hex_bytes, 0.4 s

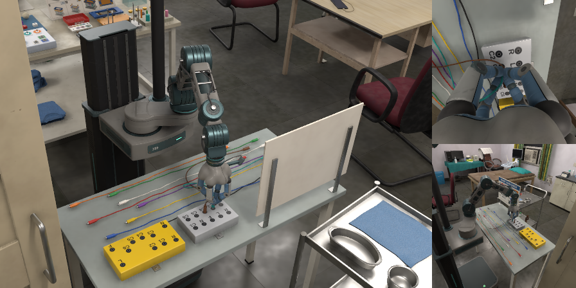R 52 1203 1299, 3 100 -4, -34 -3 -94, 0, tips 0 -12 155, 7 0 155, 0 7 156, -13 0 154. Base. Camera 1289, 3 60 80, 100 -5 0

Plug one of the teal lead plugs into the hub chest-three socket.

7FD7FD861800800800FFF800800800800800800800800800800800800800800800
